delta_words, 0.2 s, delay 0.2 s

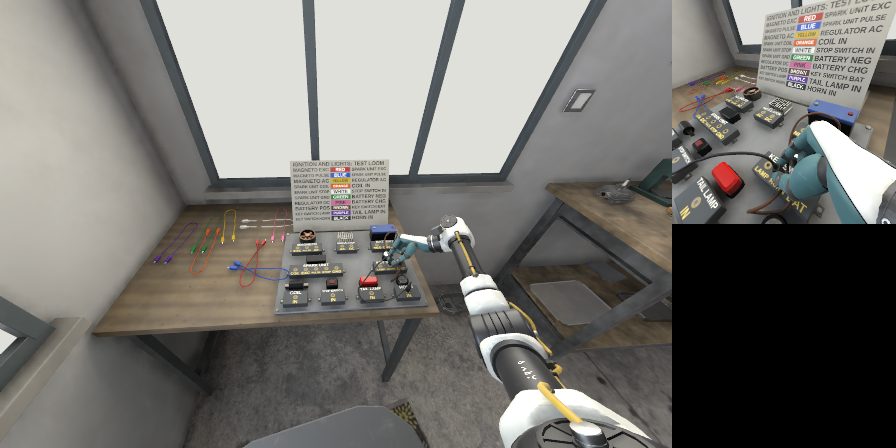R 206 599 522, -62 72 -31, -43 1 90, 0, tips 15 35 124, 17 55 126, 7 45 63, -10 43 56, -22 41 51. Base. Camera 666, 1 64 76, 100 -1 0

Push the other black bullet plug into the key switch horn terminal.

R right 3 down 5 away 1 tipnear 1 close 1t503523491i504477490m500500500r500500500l501499501 B500500500
